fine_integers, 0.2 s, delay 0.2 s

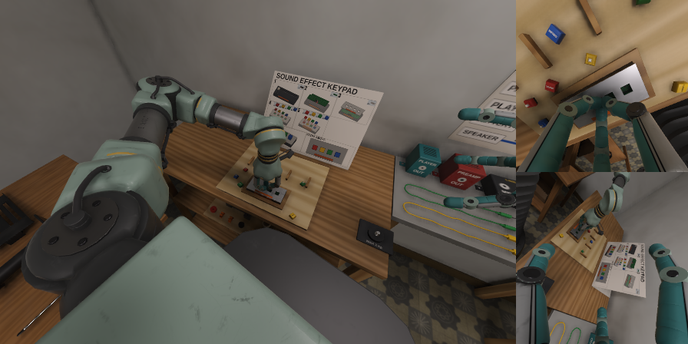R 477 -108 341, 6 87 -49, 90 16 40, 142, tips 0 -82 147, 71 41 147, -71 41 147. L 405 250 44, 2 0 -100, 16 -99 0, 0, tips 0 6 147, 6 -4 146, -6 -4 146. Base. Camera 83 45 570, 52 39 -76, 60 -80 0
47739,-10781,34099,-12998,-19614,-11982,14210,0,-8182,14668,7069,4079,14675,-7071,4081,14673,40485,25041,4373,-31303,-2489,-329,0,0,614,14662,560,-438,14591,-627,-438,14569,0,0,0

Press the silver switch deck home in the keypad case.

47973,-10698,34035,-13010,-19620,-11965,14210,0,-8180,14669,7068,4079,14675,-7068,4079,14675,40315,25139,5923,-31315,-2489,-173,1472,0,1772,14674,1508,-815,14647,-1457,-910,14627,5,-9,-5
